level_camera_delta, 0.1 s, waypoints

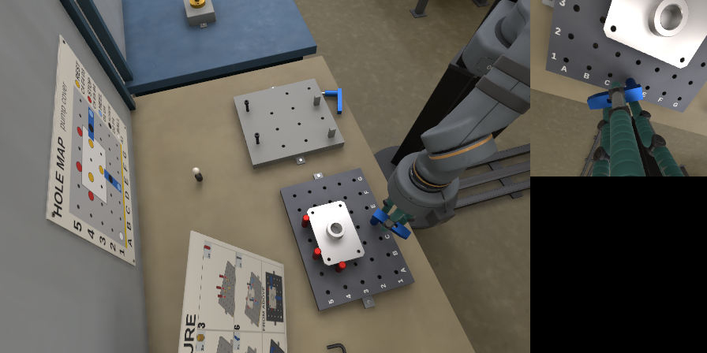R 254 668 246, 1 100 -1, -98 1 20, 33. Base. Camera 1606, -4 88 47, 100 4 0

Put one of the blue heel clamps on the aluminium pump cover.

R498500493500526501467 B500500500
